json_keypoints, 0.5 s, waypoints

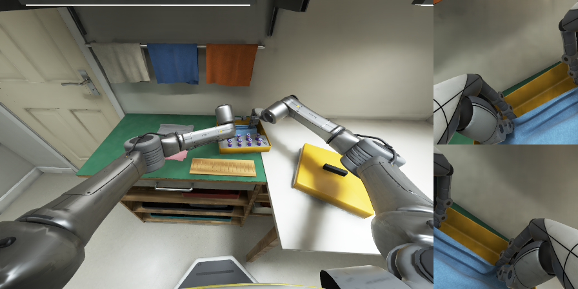R 802 -257 38, 21 10 -97, 98 -2 20, 0, tips 18 47 133, 25 59 136, 6 58 135, -11 53 131. L 802 -110 38, 20 -10 -97, -98 -1 -20, 0, tips 19 -52 131, 27 -62 136, 5 -57 134, -11 -54 132. Base. Head -4 45. Camera 138 -7 565, 70 -4 -72, -6 -100 0
{"right": {"points": [777.0, -269.8, 154.5, 791.8, -257.1, 35.7, 811.4, -257.4, 39.8], "thumb": [18.1, 47.4, 132.7], "index": [25.1, 59.1, 136.3], "middle": [5.8, 58.2, 134.7], "ring": [-11.1, 52.7, 131.4]}, "left": {"points": [777.9, -97.6, 155.2, 792.2, -109.8, 36.2, 811.8, -109.5, 40.3], "thumb": [19.0, -51.7, 131.2], "index": [27.2, -61.6, 135.9], "middle": [5.4, -57.5, 134.3], "ring": [-11.1, -54.0, 131.8]}, "base": [0.0, 0.0, 0.000], "head": [-0.064, 0.792]}

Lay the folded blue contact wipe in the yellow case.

{"right": {"points": [779.3, -270.0, 150.2, 794.6, -257.3, 31.4, 814.1, -257.7, 35.6], "thumb": [18.3, 57.6, 129.3], "index": [23.5, 48.9, 131.9], "middle": [5.8, 55.2, 133.6], "ring": [-11.1, 53.5, 131.4]}, "left": {"points": [779.3, -96.9, 150.2, 794.6, -109.0, 31.4, 814.1, -108.8, 35.6], "thumb": [20.7, -74.0, 118.4], "index": [21.8, -41.5, 126.8], "middle": [5.5, -49.4, 130.3]}, "base": [0.1, -0.2, 0.000]}
